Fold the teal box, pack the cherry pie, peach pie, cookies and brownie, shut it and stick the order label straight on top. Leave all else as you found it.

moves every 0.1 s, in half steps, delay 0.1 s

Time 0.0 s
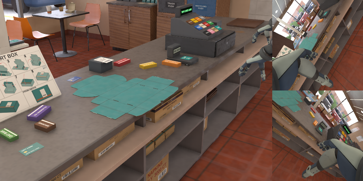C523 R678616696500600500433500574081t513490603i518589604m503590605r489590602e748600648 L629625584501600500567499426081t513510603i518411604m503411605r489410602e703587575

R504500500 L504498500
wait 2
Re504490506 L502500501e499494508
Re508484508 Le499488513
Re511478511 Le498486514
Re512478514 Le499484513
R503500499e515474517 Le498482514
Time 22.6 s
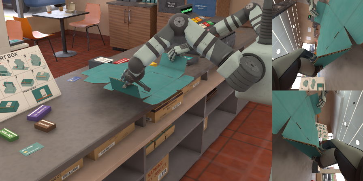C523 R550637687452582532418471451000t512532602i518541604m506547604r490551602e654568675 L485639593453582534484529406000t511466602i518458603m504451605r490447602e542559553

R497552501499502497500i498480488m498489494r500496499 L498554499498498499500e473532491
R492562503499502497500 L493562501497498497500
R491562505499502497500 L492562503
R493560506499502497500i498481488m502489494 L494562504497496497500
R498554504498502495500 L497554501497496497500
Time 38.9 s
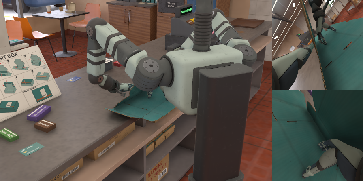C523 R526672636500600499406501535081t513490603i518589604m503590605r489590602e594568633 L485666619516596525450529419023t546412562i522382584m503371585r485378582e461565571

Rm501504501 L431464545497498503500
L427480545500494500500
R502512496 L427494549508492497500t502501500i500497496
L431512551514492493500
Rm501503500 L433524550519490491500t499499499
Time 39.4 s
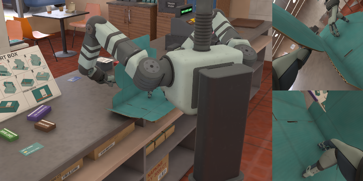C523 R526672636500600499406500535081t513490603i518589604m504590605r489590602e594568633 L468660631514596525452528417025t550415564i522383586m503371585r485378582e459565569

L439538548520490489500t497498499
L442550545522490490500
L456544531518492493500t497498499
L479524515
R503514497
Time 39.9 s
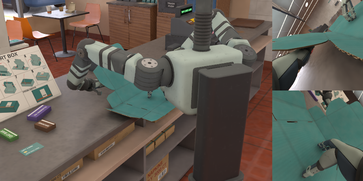C523 R526672636500600499406500535081t513490603i518589604m504589605r489590602e594568633 L452670643520589541462546420024t548413563i522382585m503371585r485378582e449588568

Rm501505500 L504498500502500501500t501501500
R503512497 Lt501501500
L500500500t500500501
R503498497 L483502484
R503472497m500504501 L455504453
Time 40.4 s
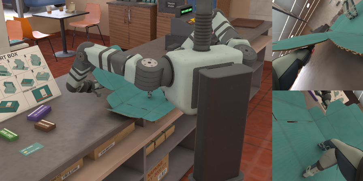C523 R526672636500600499406500535081t513490603i518589604m504590605r489590602e594568633 L452670644520588543462547420024t547413562i522382585m503371585r485378582e449590568

R508452512498492495500 L436506425
R521448533499482497500m499497500 L432502415500500500500
R537458557500470500500 L439492413497498501500
R548470581499462502500 L448482413492496503500
R553476594499458502500m500499500r500497500 L460474416491496505500
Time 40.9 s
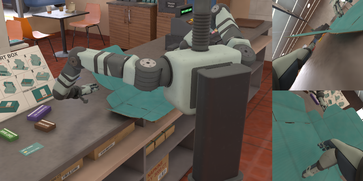C523 R530662642503600498403503523081t513490603i518589604m503591606r489590602e602562631 L436671626519589542463547420024t547413563i522382585m503371585r485378582e442591557

R553478596497456501500t500509502i500495501m500496500 L469472415490496504500
R536480569498464499500t500501501i500499501m500498500r500499500 L493468414490498504500
R509488525500480500500t500503501i500497501m500495500r500498500 L529464417487498505500
R488496493t500503500i500498500m500496500r500496500 L558464420487502505500
R482500481i500496500m500496500 L569466425489504506500
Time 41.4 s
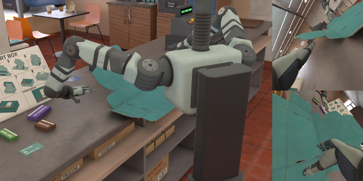C523 R539657661503600498400503492081t513493604i518586605m503587605r489587602e608565633 L432664605514593535464537415024t547413563i522382585m503371585r485378582e442576547

R479500478t500505500m500496500r500496500 L577480435491514505500
R476500479t500503500i500497500m500495500r500496500 L589500449495526502500
R477500482t500504500i500496500r500495500 L597514456496534498500e510494517
R477500482t500504500i500496500m500495500r500495500 L598518459498536499500
R477500477t500504500i500496500m500495500r500495500 L577512467500528500500
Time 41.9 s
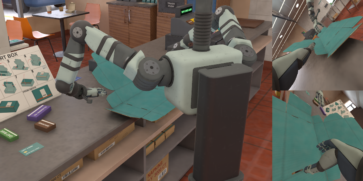C523 R533657657503600498400503492068t513499605i517580606m503580605r489580602e604565632 L453660588516595527449531419024t547413563i522382585m503371585r485378582e448564550

R479500478t500504500i500496500m500495500r500495500e486506503 L541504480500514500500
R481500479t500504500i500496500m500495500r500495500
R479498478t500504500i500496500m500495500r500495500
R478498480t500504500i500496500
R478498480t500507500i500496500 L503500499
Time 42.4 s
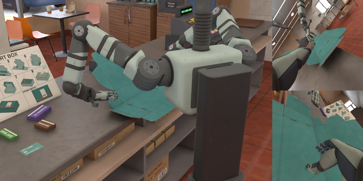C523 R527657651503600499400503492055t513505605i517574606m503573605r489573602e600565632 L463662584519595524440531427024t547413563i522382585m503371585r485378582e449564552

R484500482t501521497i500489499m500494499
Rt499500500i500499500m500499500
Rt500495500i500502500
hold
Rt500495500
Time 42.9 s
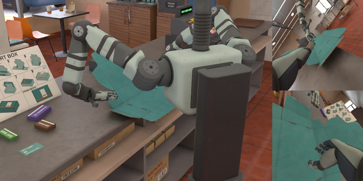C523 R523657648503600499400503492043t513513605i517568605m503569605r489571602e598565632 L463662584519595524440531427024t547413563i522382585m503371585r485378582e449564553

Rm500501500 B500497503
B499489513
B498477527
B497464542
B497453554
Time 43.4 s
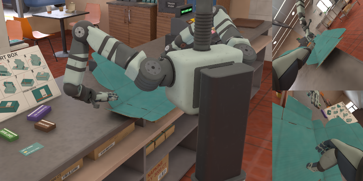C523 R522658648503600499401503488050t513508605i517570605m503571605r489571602e598565634 L464663582519595525443531424024t547413563i522382585m503371585r485378582e453564550

B497444563
B497438570
B498434576
B498433578
B498435575
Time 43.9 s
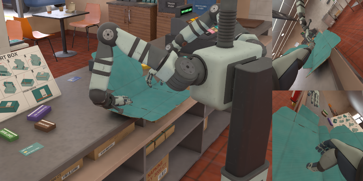C523 R524657646503600499406503465050t513508605i517570605m503571605r489571602e600565651 L483662568512595529461531413024t547413563i522382585m503371585r485378582e479564535

B497439570
B498446563
B498455553
B498465540
B498477526
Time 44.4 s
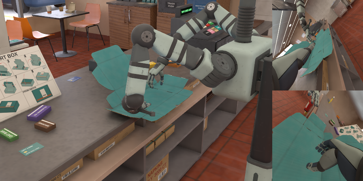C523 R525657645503600500417502444050t513508605i517570605m503571605r489571602e598565667 L504662560504595531484531406024t547413563i522382585m503371585r485378582e508564525

B499490512
hold
hold
hold
hold
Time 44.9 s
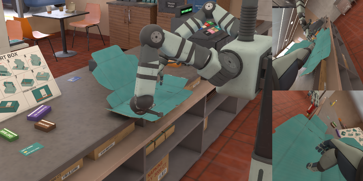C523 R524658645503600500420503440050t513508605i517570605m503571605r489571602e597565671 L508662558503595531488531406024t547413563i522382585m503371585r485378582e514564524

hold
R477514499498502504500 L510532481502516501500
R447530493500502504500 L514568456503530499500
R440542488500502504500 L512590451503532497500
R452542491 L510594465503524497500
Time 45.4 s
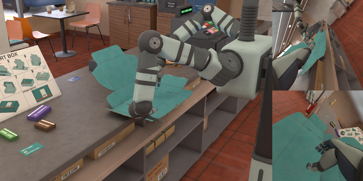C523 R520660644502600500420501441050t513508605i517570605m503571605r489571602e593569669 L510669554507595531478532408024t547413563i522382585m504371585r485378582e511571522

R477544497 L514600488503514499500
R497542501 L515596506
R507528503 L511560509
L507520505
L502500501
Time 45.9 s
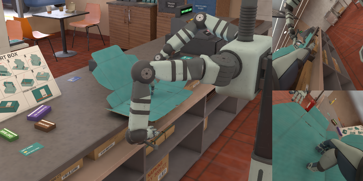C523 R513671643501600500419500441050t513508605i517570605m503571605r489571602e586578667 L512692551512594532468534412024t547413563i522382585m503371585r485378582e506594518

hold
hold
hold
hold
L502498501
hold
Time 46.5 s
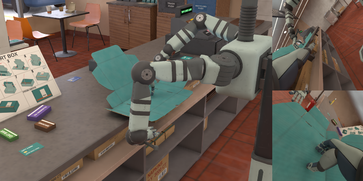C523 R513671643500600500419500441050t513508605i517570605m503571605r489571602e586578667 L512692551512594532468534412024t547413563i522382585m503371585r485378582e506594517

L503498499
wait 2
R504502500
R504508500
R502512501
R504516502500500500500
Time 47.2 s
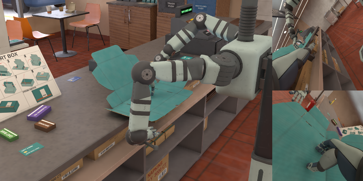C523 R513672643500600500419500441050t513508605i517570605m503570605r489571602e586578667 L512692551512594532468534412024t547413563i522382585m503371585r485378582e506594517

R504518502
R506520502
R506522502i500502500
Rm500502500
hold
Ri500503500m500503501
Rt499502500
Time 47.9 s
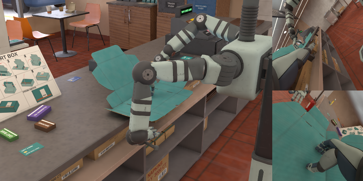C523 R512672643499600500419499441050t513507604i518569605m504570605r489571602e586579667 L512692550512594532468534412024t547413563i522382585m503371585r485378582e506595517

L515500521
R506524502t499503500i500504500 L539500556
L560498584
Rm499503501 L565498593
Rt499504501i500504500 L565500593
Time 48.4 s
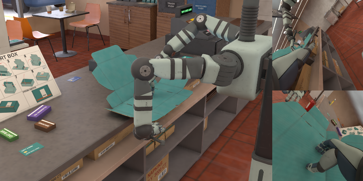C523 R512672643499600500419499441051t513506604i518571605m504570605r489571602e585579667 L521692563512594532468534412024t547413563i522382585m503371585r485378582e505593525

Rm499503501 L566500591
L566498591
Rt499505500i500499500m499504501 L565498593
R507524503t499506500i500497500m500501500 L553488579500504500500
Rt500513499i500493500m500498500 L532470553500512500500
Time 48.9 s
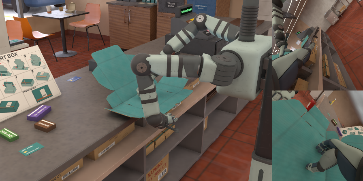C523 R512672643500600500419500441053t513506605i518573605m503569605r489571602e585579667 L538693586512594532468534412024t547413563i522382585m504371585r485379582e505595541

Rt501520498i500489500m500496500 L509450530502514501500
Rt501519498 L495438517r499499499
Rt500516499i500491500m500497500 L482434516500502500500
Rt500510499i499494500m500501500 L474436520
Rt500505500i499496500 L463444526r499499498
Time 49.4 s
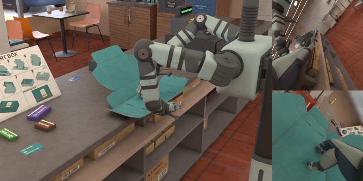C523 R512672643499600500419499441043t513512604i518569605m503566605r489571602e585579667 L539680592513594531462534414024t547413563i522382585m503371585r486379583e507583547

Rt500502500i500498500m500502500 L456454531r499499499
Rt500501500m500502500 L448466536497500501500r498498498
Rt499500500i500499500 L442478539495498502500r497498497
Rt500499500 L440492540492498503500r495496494
Rm500501500 L442508539492498503500r495497495
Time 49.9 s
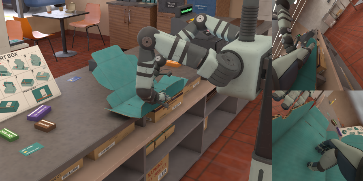C523 R512672643499600500419499441045t513511604i518569605m503569605r489571602e585579667 L527671601513595528461531413024t547413563i522382584m503371585r490380584e511571550

Ri500501500 L446522536491498505500
Rt500499500 L452532532492498503500r494498495
L464530524493496501500r494498495
Rt500499501 L480518511r493498496
L489510506495496502500m500501501r487502500
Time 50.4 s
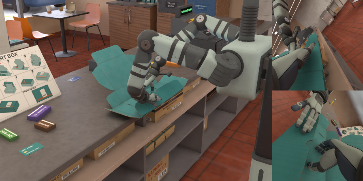C523 R512672643499600500419499441046t513511604i517569605m503569605r489571602e585579667 L517676607510597524459526412024t547413563i522382584m505371585r494376579e511575555

L491508505m499501501r486502501
R507526503 L501496498496496500500r485502500
Rt500498500 L519480486499496497500r484502499
L535472474504496495500m499500501r488505503
L545476465507496494500r491504503
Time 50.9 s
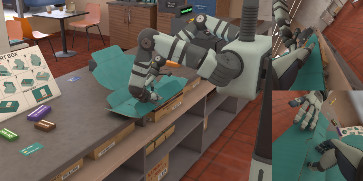C523 R512672643499600500419500441046t513511604i518569605m504570605r489571602e585579667 L520674606511596525459527413024t547413563i522382584m504372586r482376576e512574554

R509524504 L549488462507498494500i500500499r494503504
L551502461506498496500r494503503
L541502454503500497500r499502503
L519488445503500497500i501497496r502501503
L494470432503502497500m500500499r504500502
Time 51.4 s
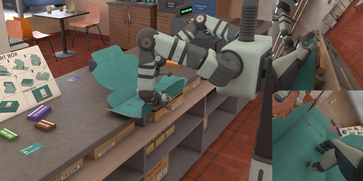C523 R512672643499600500419499441046t513511604i518569605m504570605r489571602e585579667 L531671595513594531461534414023t547413563i522383586m503371586r476380581e511572547

L475454420r506499501
L465446414501504498500r507499500
L460444414501504498500
L470456433501504498500
L485478468501502498500
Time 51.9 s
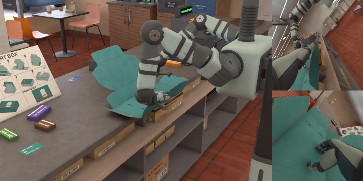C523 R512672643499600500419499441046t513510604i518569605m503570605r489571602e585579667 L524659574515593534460537416024t547413563i522382585m503371585r484379582e514562531

hold
hold
hold
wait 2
L499502502
hold
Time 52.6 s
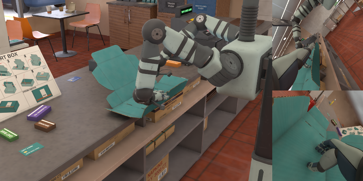C523 R512672643499600500419499441046t513510604i518569605m503570605r489571602e585579667 L523657572516593534460537417024t547413563i522382585m503371585r485379582e516560528

hold
hold
Lt503501500i500499498m500500501
Lt516516509i498505505m500505506r501501502
Lt518540525i497516513m500518514r502509509
Lt500564537i496521515m500528517r503518514
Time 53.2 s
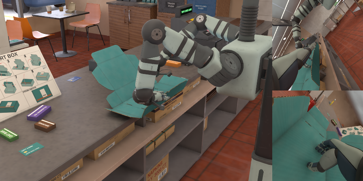C523 R512672643499600500419499441046t513510604i518569605m503570605r489571602e585579667 L523657572516593534460537416027t555420567i521386588m503374589r485379583e515560528

Lt464578535i497522513m500533514r503522515
Lt451563520r503516510
Lt463539505r502514507
Lt483519497r501510504
Lt491508498
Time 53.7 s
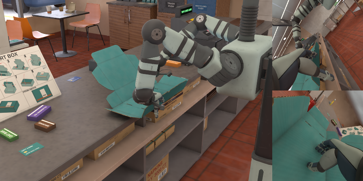C523 R512672643499600500419499441046t513510604i518569605m503570605r489571602e585579667 L523657572516593534460537417081t519505605i518410604m503409605r489405601e515560528

Lt494497500i500503501m500504500r500506501
Li500505501m500506500r500506500
Lm500505500
Li500504500m500504499r500504500
Lt500493501i500504501m500501500
Lt499500500i500501500m500501500
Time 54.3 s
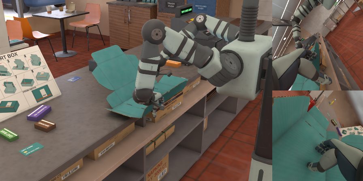C523 R512672643499600500419499441046t513510604i518569605m503570605r489571602e585579667 L523657572516593534460537416076t513504604i518416605m504416605r489415602e515560528

Lt500498500i500503500m500503500r500503500
Lt500498500i500501500m500502500r500504500
Lt501482501i500509501m500506500
Lt500499500i500501500m500502500
Lt500500499i500503499m500505500r500504500
Lt500500499i500500499m500502500
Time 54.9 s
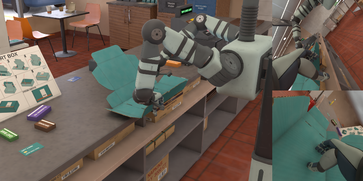C523 R512672643499600500419499441046t513510604i518569605m503570605r489571602e585579667 L523657572516593534460537416058t513492606i518424606m504421605r490420602e515560528

Lt501482499i500509501m500506500
Lt500501500i500501500m500501500
Lt500492500i500507500m500505500r500504500
Lt499507499i500499499m500502500
L503500503t500501499m500503500
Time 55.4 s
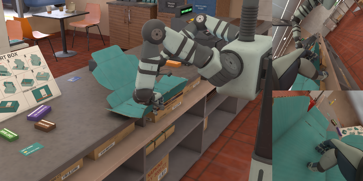C523 R512672643499600500419499441046t513510604i518569605m503570605r489571602e585579667 L523657572516593534460537416051t513490605i518428606m504425605r490424602e515560528

Li500501500m500504500r500504500
Lt500497500i500505500m500505500r500505500
Lm500505500r500505500
Lt500499500i500501500m499500500r500504500
Lt500489499i500505500m500503500
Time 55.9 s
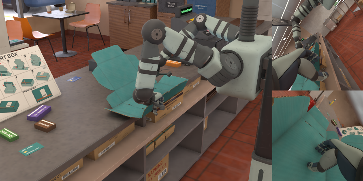C523 R512672643499600500419499441046t513510604i518569605m503570605r489571602e585579667 L523657572516593534460537417045t513489604i518432605m504432605r490431602e515560528

Lt500499500i500501500m500502500
Lt500494500i500504500
Lt501485497i500510498m500507499r500504500
Lt500499500i500503500m500503500r500503500
Lt500494499i500504499m500503499r500503500
